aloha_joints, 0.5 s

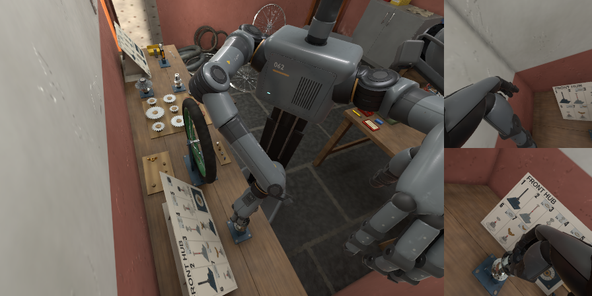R joints 95 15 -109 85 -119 71 -55, 484 65 153, 0 0 -100, 93 -36 0, 18, tips 17 28 124, 25 64 125, 6 62 123, -14 43 56. L joints 78 76 -34 111 82 -99 50, 560 233 641, 0 0 -100, -100 0 0, 96, tips 17 13 122, 29 -106 123, 6 -107 125, -18 -107 121. Torso joints 804. Base. Camera 757 111 892, -53 -32 -79, -56 83 5
[1.366, 1.328, -0.593, 1.934, 1.432, -1.723, 0.872, 1.00, 0.017, 0.013, 0.122, 0.029, -0.106, 0.123, 0.006, -0.107, 0.125, -0.018, -0.107, 0.121, 1.665, 0.255, -1.902, 1.491, -2.081, 1.232, -0.966, 0.19, 0.017, 0.028, 0.124, 0.025, 0.064, 0.125, 0.006, 0.062, 0.123, -0.014, 0.043, 0.056, 0.804, 0.000, 0.000, 0.000]

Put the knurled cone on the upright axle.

[1.370, 1.321, -0.598, 1.931, 1.428, -1.726, 0.874, 1.00, 0.017, 0.013, 0.122, 0.029, -0.106, 0.123, 0.006, -0.107, 0.125, -0.018, -0.107, 0.121, 1.529, 0.080, -1.792, 1.072, -1.817, 1.587, -0.614, 0.03, 0.019, 0.044, 0.119, 0.024, 0.057, 0.123, 0.006, 0.058, 0.123, -0.013, 0.042, 0.057, 0.804, 0.000, 0.000, 0.000]
